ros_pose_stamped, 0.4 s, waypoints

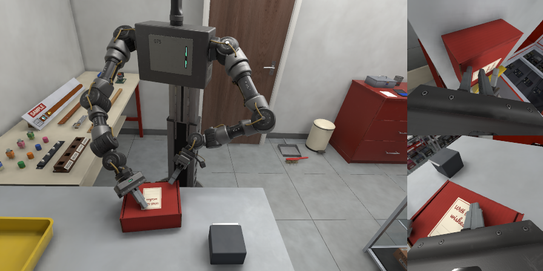R 646 75 101, 35 72 -59, 90 -44 0, 0. L 496 134 104, 67 -32 -67, 73 18 65, 16. Base. Camera 1167 384 809, -83 -15 -54, -23 97 7
right_pose: {position: {x: 0.6462, y: 0.0752, z: 0.1006}, orientation: {x: -0.757, y: -0.473, z: -0.382, w: 0.237}}
right_gripper: {position: 0.0000}
left_pose: {position: {x: 0.4959, y: 0.1339, z: 0.1038}, orientation: {x: 0.626, y: 0.664, z: 0.126, w: 0.389}}
left_gripper: {position: 0.0157}
base: {forward: 0.0000, left: 0.0000, turn_left: 0.000}

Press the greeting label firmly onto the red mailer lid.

right_pose: {position: {x: 0.6147, y: 0.0623, z: 0.0934}, orientation: {x: -0.759, y: -0.473, z: -0.379, w: 0.237}}
right_gripper: {position: 0.0002}
left_pose: {position: {x: 0.4962, y: 0.1340, z: 0.1011}, orientation: {x: 0.627, y: 0.664, z: 0.126, w: 0.387}}
left_gripper: {position: 0.0163}
base: {forward: -0.0001, left: 0.0000, turn_left: 0.000}
